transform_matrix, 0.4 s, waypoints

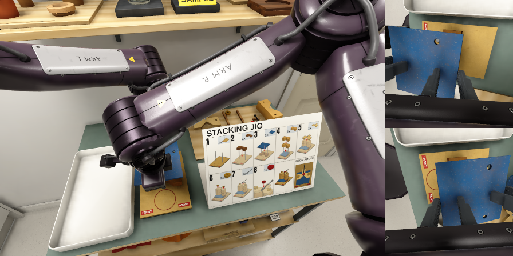R 397 31 1054, 24 -1 -97, 97 0 24, 31. L 508 30 1054, -25 0 -97, 97 0 -25, 31. Base. Head -11 46. Camera 135 -16 1511, 67 -14 -73, -20 -98 0
right matrix: 0.000 0.970 0.242 0.397 1.000 0.001 -0.008 0.031 -0.008 0.242 -0.970 1.054; gripper: 0.031
left matrix: -0.002 0.969 -0.247 0.508 1.000 0.001 -0.002 0.030 -0.002 -0.247 -0.969 1.054; gripper: 0.031
base: 0.000 0.000 0.000
head: -0.199 0.809

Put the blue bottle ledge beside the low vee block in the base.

right matrix: 0.004 0.967 0.256 0.400 1.000 -0.002 -0.007 0.032 -0.007 0.256 -0.967 1.053; gripper: 0.030
left matrix: -0.002 0.965 -0.261 0.503 1.000 0.001 -0.002 0.031 -0.002 -0.261 -0.965 1.053; gripper: 0.030
